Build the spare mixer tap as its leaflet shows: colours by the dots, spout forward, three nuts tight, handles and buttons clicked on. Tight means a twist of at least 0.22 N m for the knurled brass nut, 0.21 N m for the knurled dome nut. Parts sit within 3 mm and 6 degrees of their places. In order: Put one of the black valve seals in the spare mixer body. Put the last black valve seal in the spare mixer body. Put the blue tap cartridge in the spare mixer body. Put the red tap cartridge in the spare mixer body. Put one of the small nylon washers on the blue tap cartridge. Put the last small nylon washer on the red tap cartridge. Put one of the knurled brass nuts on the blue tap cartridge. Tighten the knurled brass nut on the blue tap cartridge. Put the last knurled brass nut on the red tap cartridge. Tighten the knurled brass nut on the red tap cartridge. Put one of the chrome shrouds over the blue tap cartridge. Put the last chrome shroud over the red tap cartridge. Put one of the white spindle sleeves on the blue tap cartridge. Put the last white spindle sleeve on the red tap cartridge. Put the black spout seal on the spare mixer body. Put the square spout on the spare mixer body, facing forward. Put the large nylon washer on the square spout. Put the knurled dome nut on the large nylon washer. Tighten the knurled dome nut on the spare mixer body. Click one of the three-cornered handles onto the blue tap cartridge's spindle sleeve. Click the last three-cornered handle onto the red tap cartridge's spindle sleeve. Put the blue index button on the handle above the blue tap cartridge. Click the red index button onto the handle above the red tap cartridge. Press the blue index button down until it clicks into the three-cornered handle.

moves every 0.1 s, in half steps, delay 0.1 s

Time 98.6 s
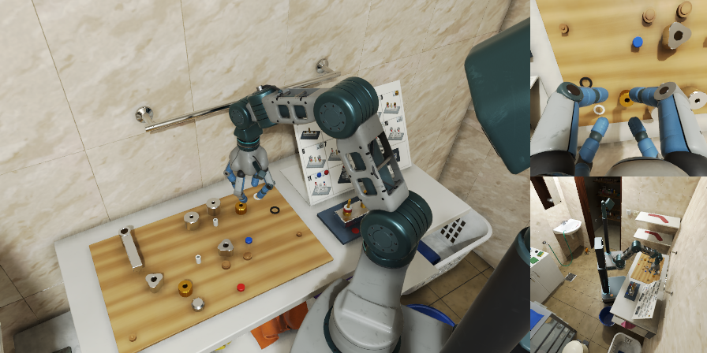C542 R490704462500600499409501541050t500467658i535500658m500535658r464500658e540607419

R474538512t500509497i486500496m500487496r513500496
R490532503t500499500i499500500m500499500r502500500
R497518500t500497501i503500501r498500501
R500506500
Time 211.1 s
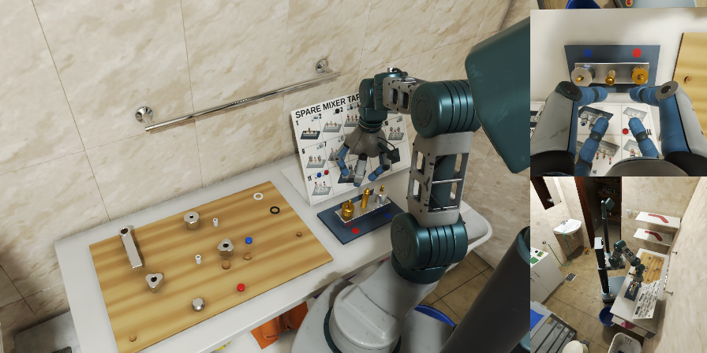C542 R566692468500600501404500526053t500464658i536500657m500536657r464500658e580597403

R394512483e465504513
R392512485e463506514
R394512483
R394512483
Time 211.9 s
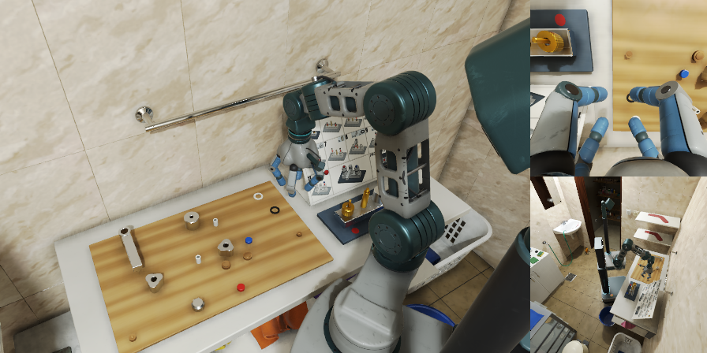C542 R521696461500600500404500526053t500464658i536500657m500536657r464500658e561598409

R394512483
R394512483
R394510483
R395510485
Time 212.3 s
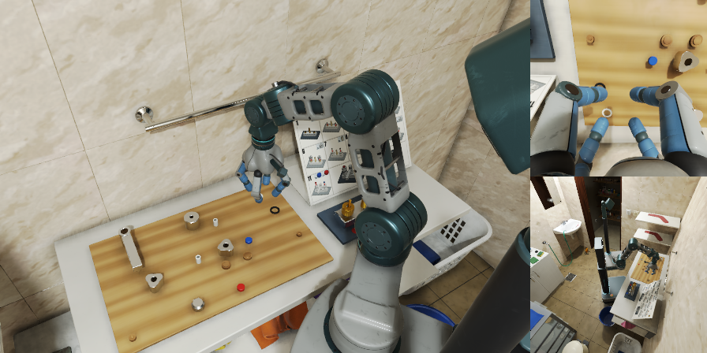C542 R498699458500600500404500526053t500464658i536500657m500536657r464500658e547600413

R395512485e430526516
R395512485
R394512483
R395512485
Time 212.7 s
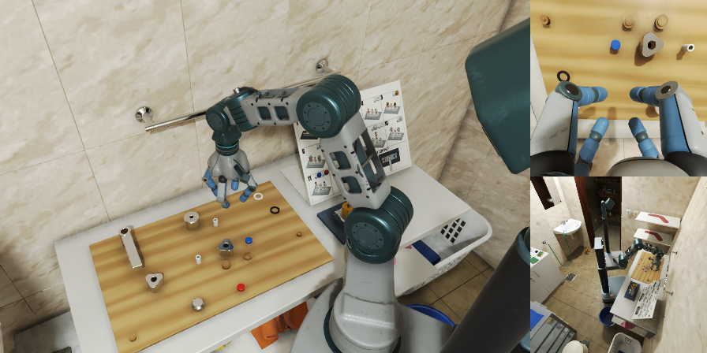C542 R476701454501600500404501526053t500464658i536500657m500536657r464500658e531605417

R401512486
R413514486
R427518489
R448524493
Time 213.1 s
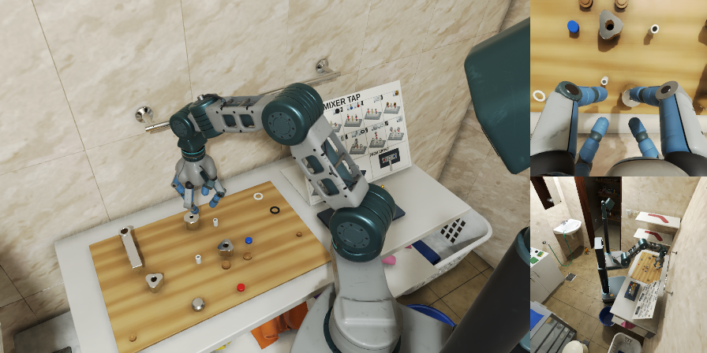C542 R456704451501600500404501526053t500464658i536500657m500536657r464500658e515611418

R470526497
R487522499
hold
R500502500
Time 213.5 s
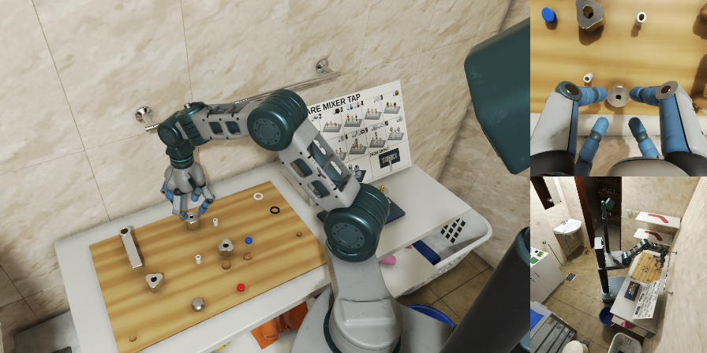C542 R450709451500600500404500526053t500464658i536500657m500536657r464500658e508615419

hold
hold
R502508499
R502518499
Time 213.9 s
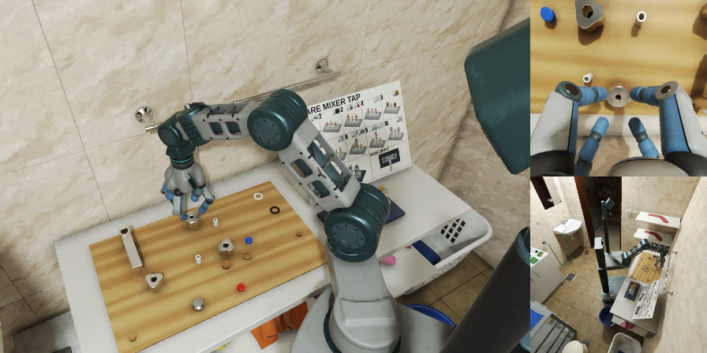C542 R450709451500600500404500526053t500464658i536500657m500536657r464500658e508615419

R500522497
R500522497
R502522499
R502524499
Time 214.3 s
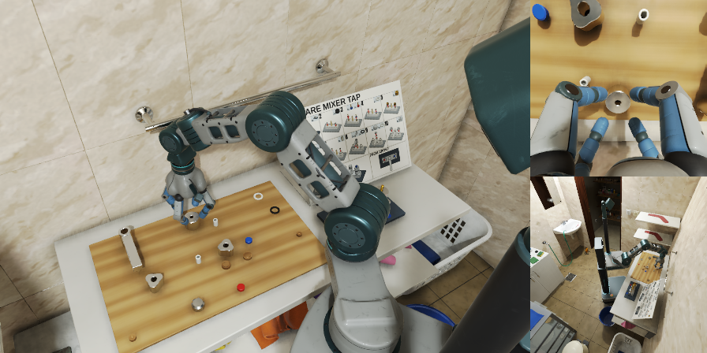C542 R450714450500600500404500526053t500464658i536500657m500536657r464500658e507616419

R500524500
R500524500
R500520500
R500516500e500510503
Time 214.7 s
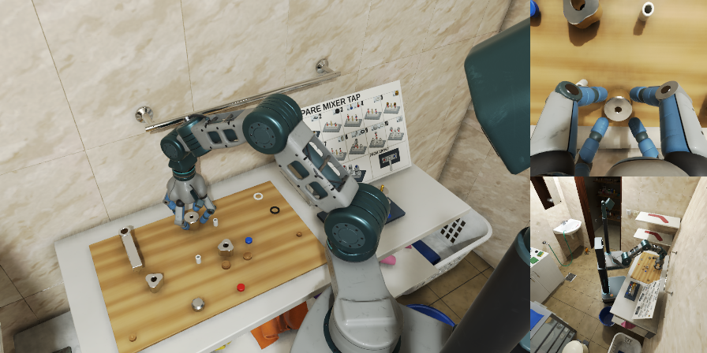C542 R450719450500600500404500526053t500464658i536500657m500536657r464500658e505618420

R500508500e500510503
Re501506502
hold
hold
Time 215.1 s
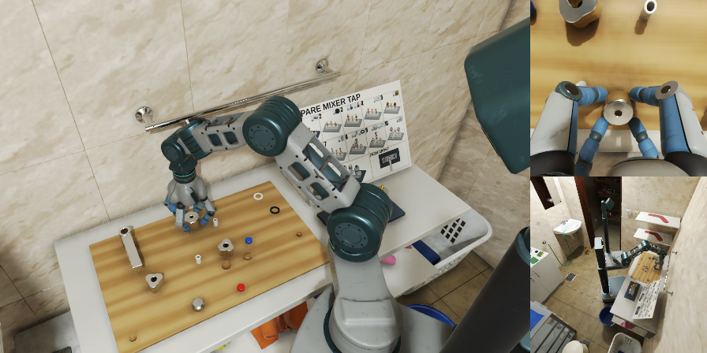C542 R450721450500600500404500526053t500464658i536500657m500536657r464500658e505619421

Rt500505500i496500500m500496500r505500500
hold
Rt500505500i496500500m500496500r505500500
Rt500505500i496500500m500496500r505500500
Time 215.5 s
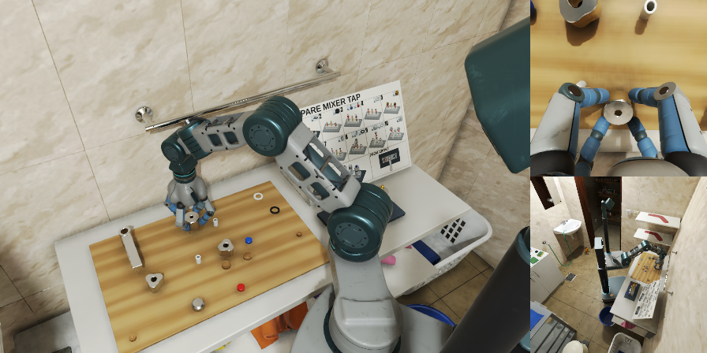C542 R450721450500600500404500526045t500468658i533500657m500533657r468500658e505619421

Rt500505500i496500500m500496500r505500500
Rt500501500i496500500m500496500r506500500
Ri496500500m500501500r501500499
R500494500t500505498i495500498m500495498r506500497
R500488500t500511495i487500494m500486494r515500493
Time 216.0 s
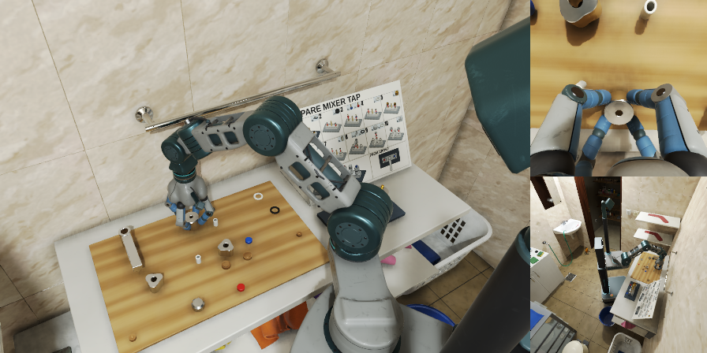C542 R450720450500600500404500526041t500471658i529500658m500530658r471500658e506619421

R500480500t500515494i481500491m500480491r522500490
R500474500t500511496i485500494m500484494r517500493
R500470500
R500470500t500512495i483500493m500482493r519500492
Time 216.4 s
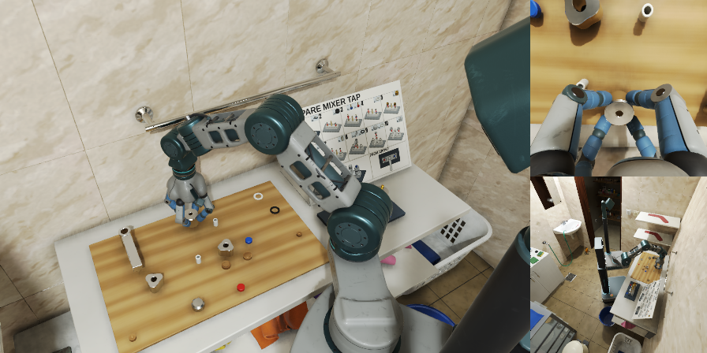C542 R450717450500600500403500526037t500473657i528500657m500529657r472500657e507618420

R500470500t500513494i481500491m500480491r521500490
R500474500t500515493i479500490m500478490r523500489
R500484500t500515494
R500494500
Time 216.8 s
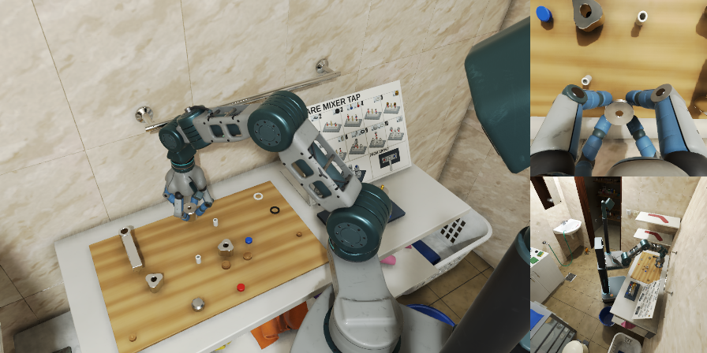C542 R450711450500600500403500526036t500474657i528500657m500529657r472500657e508615419

hold
hold
R520496500
R543492501
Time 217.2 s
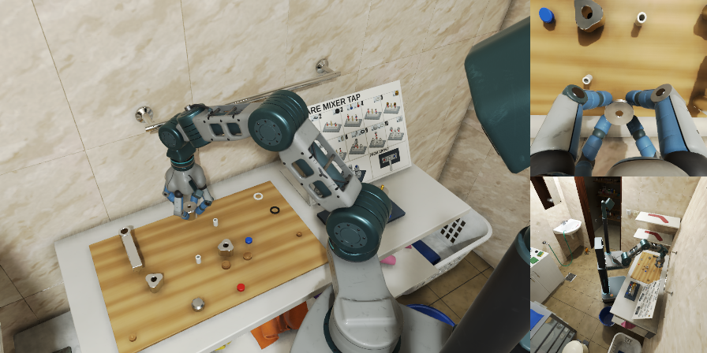C542 R450710450500600500403500526036t500474657i528500657m500529657r472500657e508615419

R567486503
R582484504
R595482505
R604482506
